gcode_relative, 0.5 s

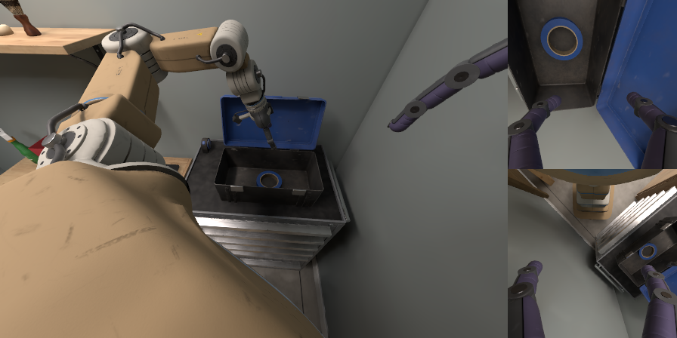R 284 7 524, 0 0 -100, 0 100 0, 126, tips 0 -74 146, 0 74 147. L 433 394 251, 44 -5 -90, 55 81 22, 87, tips 0 54 147, 0 -49 147. Camera 66 64 621, 43 50 -75, 76 -65 0

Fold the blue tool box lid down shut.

T1 G91 G1 X-0.3 Y-0.7 Z0.1
T2 G91 G1 X47.4 Y49.6 Z81.0 A15.6 B8.4 C-2.0 S96.4
